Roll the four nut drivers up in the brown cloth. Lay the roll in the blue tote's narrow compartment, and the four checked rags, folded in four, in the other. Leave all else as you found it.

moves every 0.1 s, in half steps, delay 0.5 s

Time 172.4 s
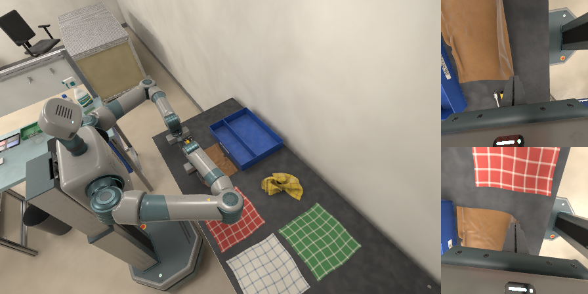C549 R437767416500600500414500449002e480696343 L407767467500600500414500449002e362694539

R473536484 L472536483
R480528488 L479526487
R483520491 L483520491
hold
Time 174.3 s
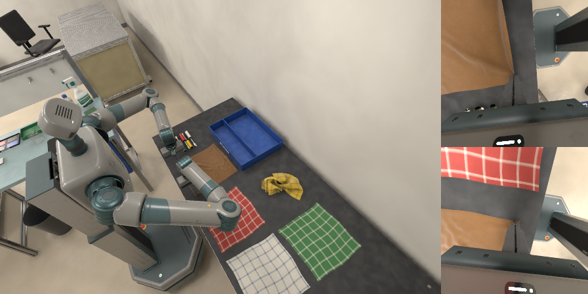C549 R425781409494600496414493449002e477708341 L395781460494600496414493449002e359705537

R496490499484500530500 L497490497483500528500
R499502499488500522500 L499500499487500521500
R500512500493500513500 L501510501493500513500
R504518501496500504500 L503518503
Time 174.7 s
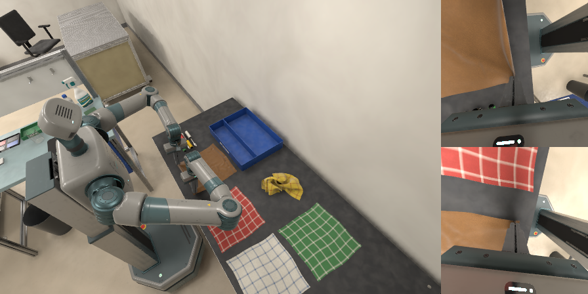C549 R425778408477596486417473451002e478706342 L394778459477596486417473451002e361703537

R506520503 L504520504
R508520506501500496500 L508520506501500496500
R511518506506500492500 L511518506504500493500
R513514507509500486500 L511514506507500487500e501494501
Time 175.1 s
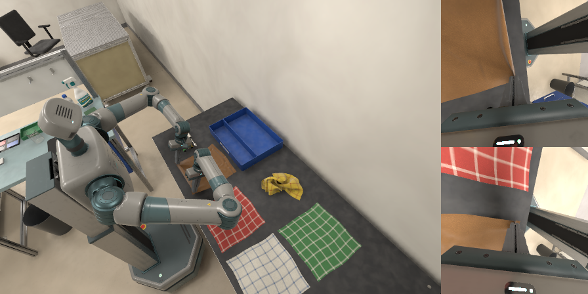C549 R425778408463590479422457454002e477707343 L394778459464591478422458454002e362704536

R510508504509500486500 L510510504509500486500
R506502503506500489500 L506504503507500487500
hold
L500498500
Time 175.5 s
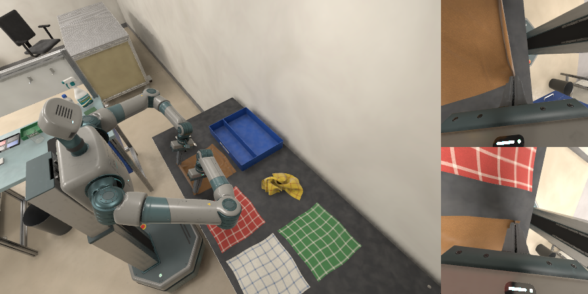C549 R426781409464591479422458454002e477709344 L396781460464591479422458454002e362706535

hold
hold
R499502499503500494500 L499500499503500494500
R499504499507500487500e503492497 L497502500506500489500
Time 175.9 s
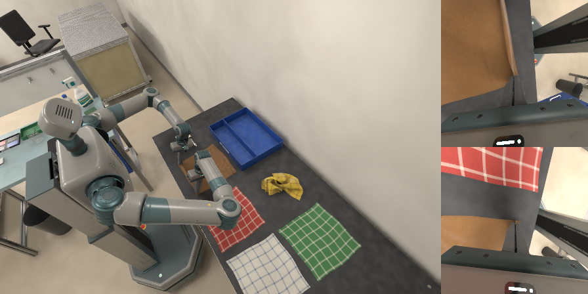C549 R427782410470594483419466452002e477708343 L397783461471594482419466452002e362704536

R497506497513500479500 L496506499513500479500
R496506496517500472500 L496508499516500473500
R496506496519500468500 L494508497519500468500
R494506497519500468500 L496506499519500468500
R496506499514500472500 L496506499517500472500
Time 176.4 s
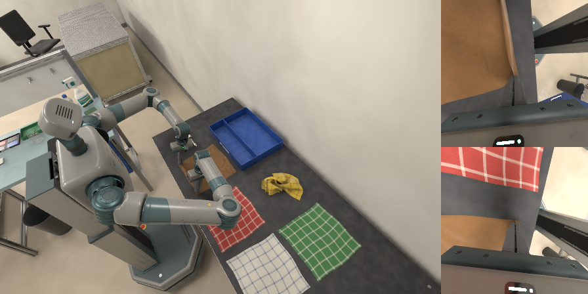C549 R428783410472595483418467452002e477708343 L397783461472595483419468452002e361704536

R496504499512500478510 L496504499513500479510
R494502497 L493502496507500487500
R492502494503500494509 L490502493503500494511
R486502491 L487502493
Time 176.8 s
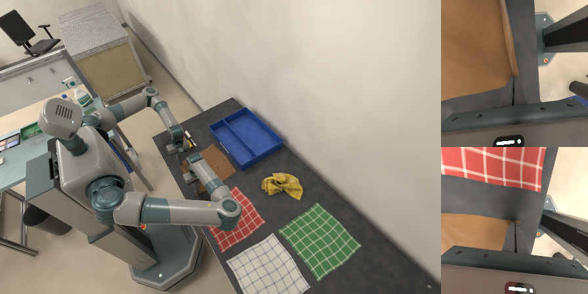C549 R427784410490599494414489450002e477708341 L397784461490599494415488449002e359705537

R485502490500500500509 L485502490500500500509
R482502490 L483502488
R483500491 L485500490
R487490493 L487490493
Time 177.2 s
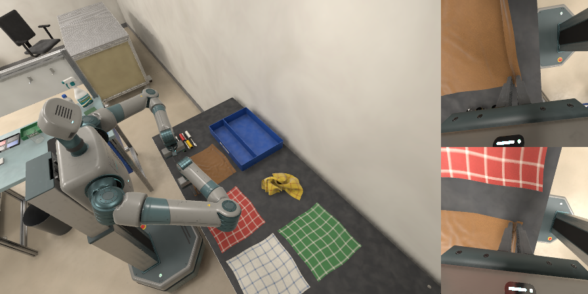C549 R427784409500600500414500449021e477709342 L396785461500600499414500449021e359707536

R492478497500498500512 L490478496501502501511
R496456504 L496458501
R496444516500500500514 L500444511500500500515
R494448548 L500446540
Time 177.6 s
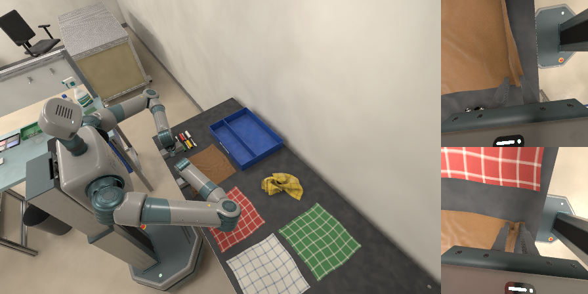C549 R425784408501600500414501450029e476710342 L394785460501600500414501449030e359708536

R489460583499500501510 L498460566499500501510
R485474610 L496476588
R483482620500500500509 L497484595500500500509
R483488620 L499488596
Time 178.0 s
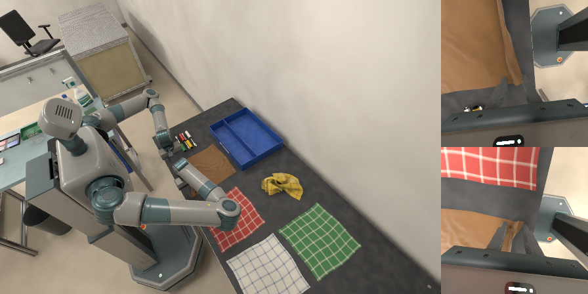C549 R424780408501600500414501449055e477707344 L393780459500600500414500449054e360704537

R484492619501500499510 L499490593501500499509e419462532
R484492619 L499492593
R483494620503500500509 L498494592500500500509
R482496619 L498496592
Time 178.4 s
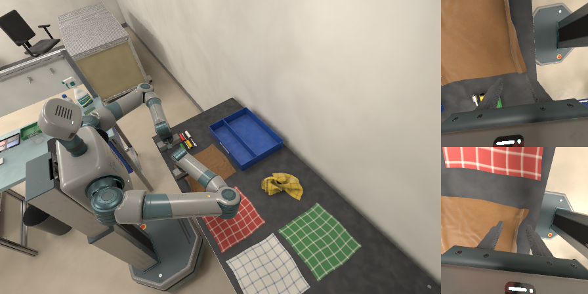C549 R422774422500600499414500449075e476705361 L393774470500600500414500449075e348697544

R482498619503500500506e458492597 L499498591500500500506
R482500619e452488600 L500500589
R480502617501500499506 L499502588503500500506
R479504616 L498504589
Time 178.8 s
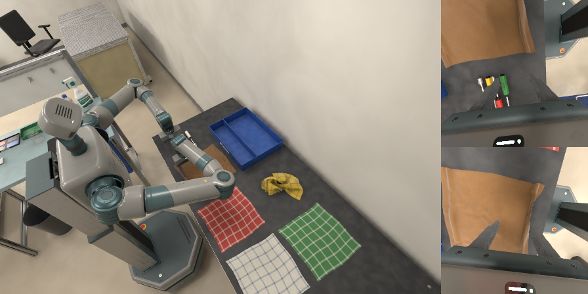C549 R419772443500600499414500449094e471704380 L393772487500600500414500449093e334691548

R479508616503500500508 L496506588501500499509
R479512616 L499512585
R479520610503500500503 L498518578
R481528583 L498528552
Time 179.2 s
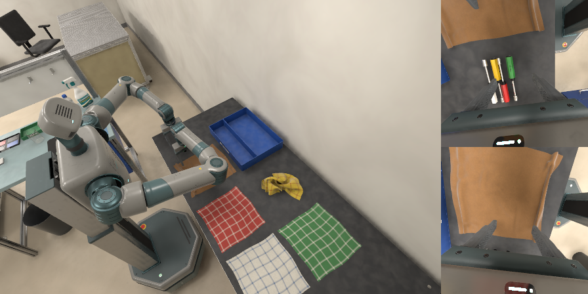C549 R416772464500600499414499449106e463703397 L393773503500600499414500449105e323688550

R487534549 L500534528
R493538521 L499536507
R497536506 L501534499501500501503e513510499
R499530499 L500528497
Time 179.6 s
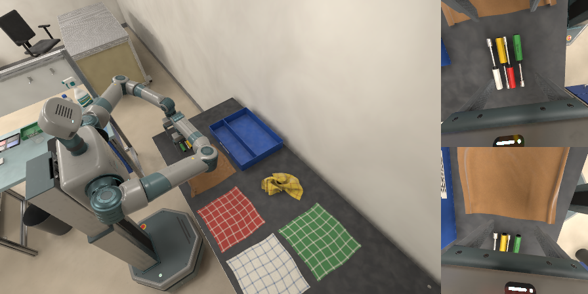C549 R412774484499600499414499449117e451703412 L392774518500600499414500450114e315687551

R499522499501500499500 L500520497
R499512499 L499512499
hold
R500500497
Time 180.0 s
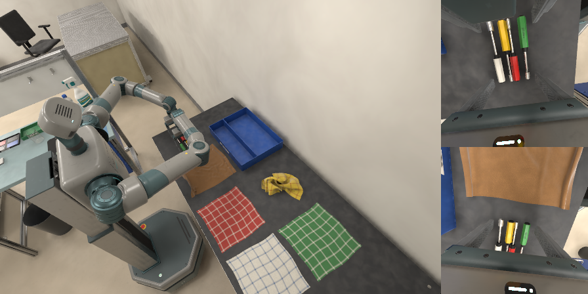C549 R409780494499600499414499449117e445706417 L392781524500600499414500450114e315689551

hold
hold
hold
hold
